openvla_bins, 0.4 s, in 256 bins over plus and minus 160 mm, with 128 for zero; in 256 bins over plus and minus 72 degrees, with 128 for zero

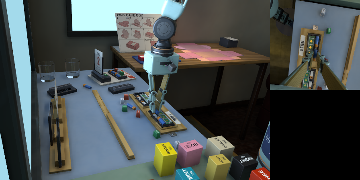R 90 71 1028, -7 91 41, -93 9 -37, 15. Base. Camera 1402, 7 -91 -41

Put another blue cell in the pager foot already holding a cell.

128 135 130 128 128 128 19 128 128 128
